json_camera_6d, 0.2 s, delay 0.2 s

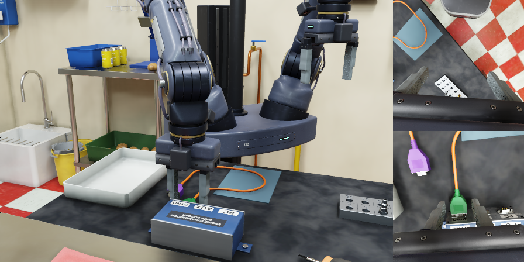R -15 130 719, 0 96 29, 94 10 -34, 48. L 290 -122 846, 1 96 29, 91 -13 39, 110. Camera 370, 0 -96 -29
{"right": {"position": [-0.015, 0.130, 0.719], "rotation": [0.352, -0.272, 0.896, 0.936, 0.099, -0.338], "gripper": 0.048}, "left": {"position": [0.290, -0.122, 0.846], "rotation": [-0.413, -0.266, 0.871, 0.911, -0.126, 0.393], "gripper": 0.110}}

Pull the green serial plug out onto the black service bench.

{"right": {"position": [-0.016, 0.134, 0.721], "rotation": [0.350, -0.273, 0.896, 0.937, 0.098, -0.336], "gripper": 0.008}, "left": {"position": [0.290, -0.122, 0.846], "rotation": [-0.413, -0.265, 0.871, 0.911, -0.125, 0.394], "gripper": 0.110}}
